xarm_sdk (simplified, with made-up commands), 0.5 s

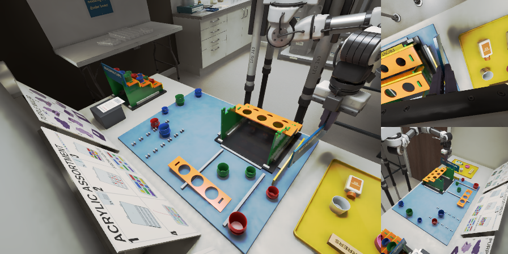R 582 267 153, 0 1 -100, 26 96 1, 4. Base. Camera 1145 234 554, -56 -51 -66, -61 79 -9
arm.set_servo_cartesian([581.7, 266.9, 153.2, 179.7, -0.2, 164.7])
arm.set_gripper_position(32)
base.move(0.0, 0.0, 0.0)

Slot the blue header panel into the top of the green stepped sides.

arm.set_servo_cartesian([693.8, 286.2, 206.7, 179.9, 0.2, 136.9])
arm.set_gripper_position(0)
base.move(-0.1, 0.0, 0.0)
